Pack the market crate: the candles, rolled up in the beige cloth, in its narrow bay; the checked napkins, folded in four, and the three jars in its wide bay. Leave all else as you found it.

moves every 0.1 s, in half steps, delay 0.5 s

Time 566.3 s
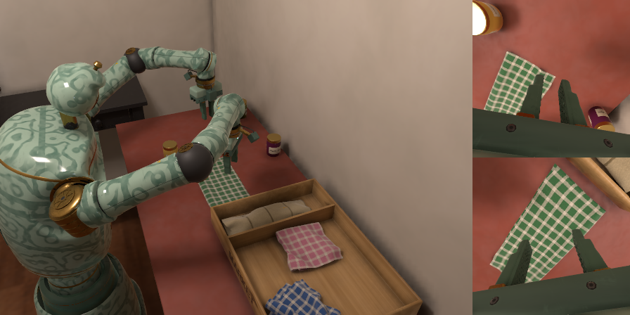C537 R493698500500600500473500404056e474641430 L472688561501600500579500562022e406643589

R481512516500474500500 L488494507
R481514516500474500500 L488494507500498500500
R481514516500474500500 L489494509500498500500
R481514516500474500500 L489494509500498500500
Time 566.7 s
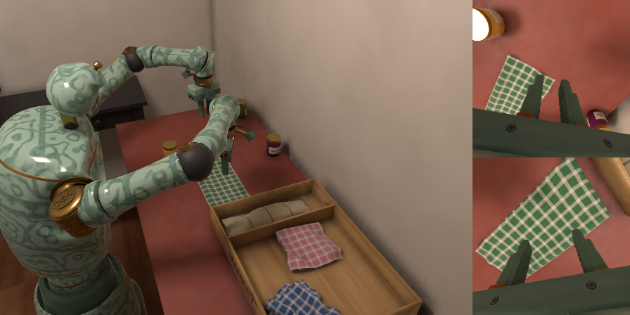C537 R490701503500600500489500401056e474642432 L470687563500600500578500563022e405643590

R481514516500474500500 L489496509500498500500
R483514515500474500500 L489496509500498500500
R482514513500474500500 L488494507500498500500
R482512513500476500500 L490494506500498500500
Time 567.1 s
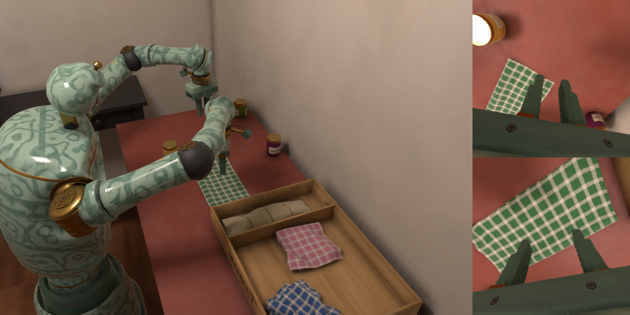C537 R486704506500600500508500400056e474643435 L468686565500600500577500564022e402643591

R487508510500484500500 L493496504
hold
hold
R499498498
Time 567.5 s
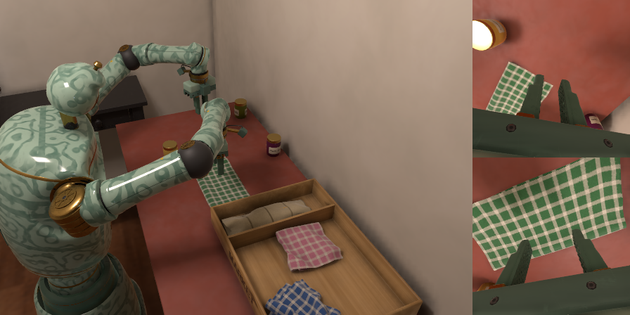C537 R483707509500600500527499404056e474644438 L466685567500600500576500565022e400642593

hold
hold
R497516499
R497534499
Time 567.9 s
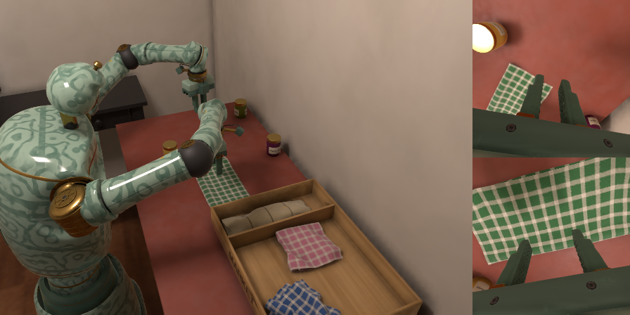C537 R481709511500600499536499407056e474645440 L465685567500600500576500565022e399642594

R496544500
R496542500
R496542500
R496542500
R496532500
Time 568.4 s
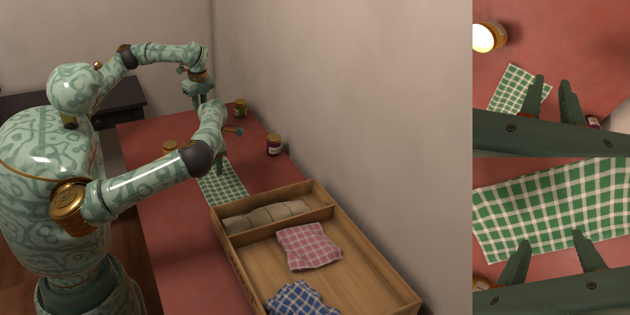C537 R481711511500600500536499407056e474647440 L465685567500600500576500565022e399642593

R498520501
R500514500
R499514498
R499514498
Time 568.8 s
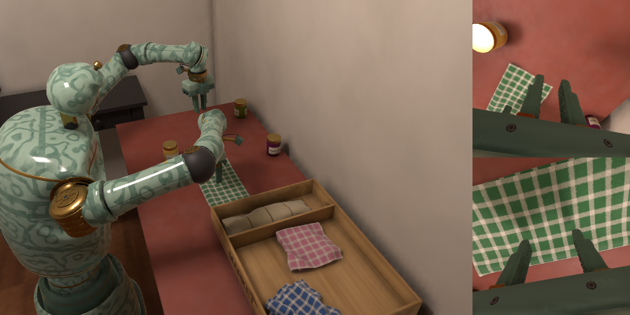C537 R480720511500600499536499407056e475652440 L465685567500600500576500565022e399642593

R500512500
R498508501
hold
R499506498500500500500
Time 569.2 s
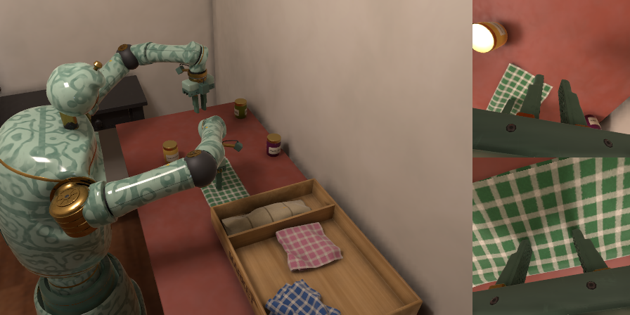C537 R480725511500600499536499407056e476655441 L465685567500600500576500565022e399642593

hold
hold
hold
R500506500497500499497
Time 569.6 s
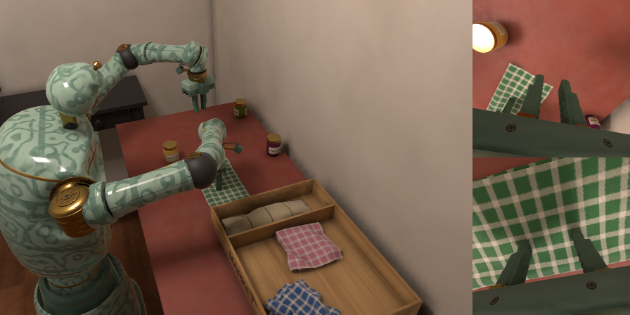C537 R480726511500600500536500407055e476656441 L465685567500600500576500565022e399642593

hold
hold
R499506498500500500497
hold
R499506498497500499497
